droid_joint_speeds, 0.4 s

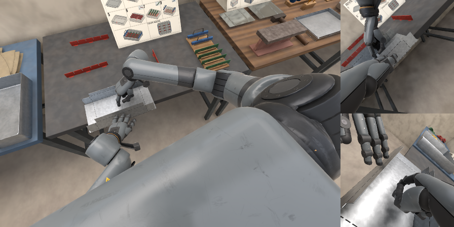R joints 33 30 -47 88 65 -63 -40, 532 -46 816, -1 -8 -100, 13 99 -8, 0, tips 35 77 94, 30 111 121, 6 40 65, -13 38 60. L joints -4 36 -59 127 -8 -70 47, 343 44 833, -9 2 -100, -93 36 9, 28, tips 58 -103 74, 33 -143 96, 6 -152 103, -22 -145 95. Torso joints 727. Base. Camera 97 -29 1460, 37 -21 -91, -50 -87 0

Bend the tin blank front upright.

[0.00, 0.00, 0.00, 0.00, 0.00, 0.00, 0.00, 1.00, 0.000, 0.000, 0.000, 0.000, 0.000, 0.000, 0.000, 0.000, 0.000, 0.000, 0.000, 0.000, 0.10, 0.06, 0.04, -0.14, 0.20, 0.20, -0.16, 0.69, 0.000, 0.000, 0.000, 0.000, 0.000, 0.000, 0.000, -0.004, -0.007, 0.000, -0.002, -0.002, 0.000, 0.000, 0.000, 0.000]
